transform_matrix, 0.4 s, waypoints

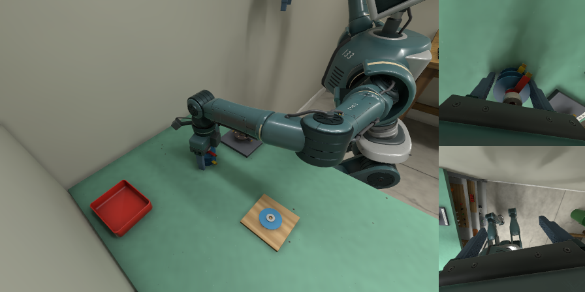R 373 -185 336, 0 0 -100, 0 -100 0, 110. L 463 435 12, 0 0 -100, -2 -100 0, 70. Base. Camera 231 841 521, 30 -65 -70, -92 -39 -3
right matrix: 1.000 0.000 0.001 0.373 0.000 -1.000 0.000 -0.185 0.001 0.000 -1.000 0.336; gripper: 0.110
left matrix: 1.000 -0.024 0.002 0.463 -0.024 -1.000 0.003 0.435 0.002 -0.003 -1.000 0.012; gripper: 0.070
base: 0.000 0.000 0.000

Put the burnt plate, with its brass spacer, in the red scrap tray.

left matrix: 1.000 -0.023 0.003 0.463 -0.023 -1.000 0.006 0.435 0.003 -0.006 -1.000 0.017; gripper: 0.076
